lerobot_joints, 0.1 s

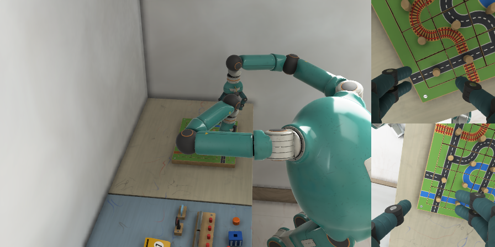R joints 117 38 -64 85 92 -102 16, 525 -3 153, -1 -1 -100, 54 84 -1, 60, tips 0 -39 145, 12 38 146, -12 38 146. L joints 96 65 -60 128 -97 98 7, 421 159 66, 8 7 -99, 23 -97 -5, 60, tips 0 40 145, 12 -37 147, -12 -38 147. Torso joints 355. Base. Camera -578 1251 1199, 62 -54 -56, -67 -74 -2
{"right_j1.pos": 117.1, "right_j2.pos": 37.5, "right_j3.pos": -63.5, "right_j4.pos": 84.9, "right_j5.pos": 91.6, "right_j6.pos": -102.0, "right_j7.pos": 16.2, "right_grip.pos": 48, "right_thumb_x.pos": 0.0, "right_thumb_y.pos": -39.4, "right_thumb_z.pos": 145.2, "right_index_x.pos": 11.5, "right_index_y.pos": 38.1, "right_index_z.pos": 146.4, "right_middle_x.pos": -11.5, "right_middle_y.pos": 38.2, "right_middle_z.pos": 146.4, "left_j1.pos": 96.1, "left_j2.pos": 65.1, "left_j3.pos": -60.0, "left_j4.pos": 128.5, "left_j5.pos": -96.8, "left_j6.pos": 97.8, "left_j7.pos": 7.3, "left_grip.pos": 48, "left_thumb_x.pos": 0.0, "left_thumb_y.pos": 39.7, "left_thumb_z.pos": 145.3, "left_index_x.pos": 11.5, "left_index_y.pos": -37.2, "left_index_z.pos": 146.9, "left_middle_x.pos": -11.5, "left_middle_y.pos": -38.0, "left_middle_z.pos": 146.8, "t1.pos": 355.1, "forward.pos": 0.0, "left.pos": 0.0, "turn_left.pos": 0.0}

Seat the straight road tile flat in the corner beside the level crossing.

{"right_j1.pos": 117.4, "right_j2.pos": 37.5, "right_j3.pos": -63.4, "right_j4.pos": 84.9, "right_j5.pos": 91.7, "right_j6.pos": -102.2, "right_j7.pos": 16.3, "right_grip.pos": 48, "right_thumb_x.pos": 0.0, "right_thumb_y.pos": -38.8, "right_thumb_z.pos": 145.1, "right_index_x.pos": 11.5, "right_index_y.pos": 38.2, "right_index_z.pos": 146.3, "right_middle_x.pos": -11.5, "right_middle_y.pos": 38.3, "right_middle_z.pos": 146.3, "left_j1.pos": 97.6, "left_j2.pos": 72.1, "left_j3.pos": -56.8, "left_j4.pos": 130.9, "left_j5.pos": -88.7, "left_j6.pos": 96.8, "left_j7.pos": 4.5, "left_grip.pos": 48, "left_thumb_x.pos": 0.0, "left_thumb_y.pos": 39.5, "left_thumb_z.pos": 145.2, "left_index_x.pos": 11.5, "left_index_y.pos": -38.1, "left_index_z.pos": 147.0, "left_middle_x.pos": -11.5, "left_middle_y.pos": -38.2, "left_middle_z.pos": 146.1, "t1.pos": 353.6, "forward.pos": 0.0, "left.pos": 0.0, "turn_left.pos": 0.0}
